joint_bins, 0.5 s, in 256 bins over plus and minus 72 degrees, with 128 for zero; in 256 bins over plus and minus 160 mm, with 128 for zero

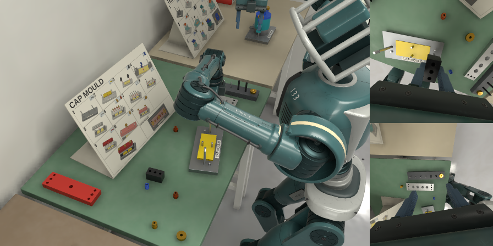R joints 131 72 -104 104 -71 111 -71, 379 -381 301, 0 0 -100, -97 -25 0, 70. L joints 107 7 -105 95 107 -77 96, 395 -43 140, -1 0 -100, 20 -98 -1, 29. Torso joints 399. Base. Camera 61 967 1046, 29 -68 -68, -92 -40 1

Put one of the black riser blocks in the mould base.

128 128 128 128 128 128 128 161 126 125 127 125 127 129 131 0 129 128 128 128
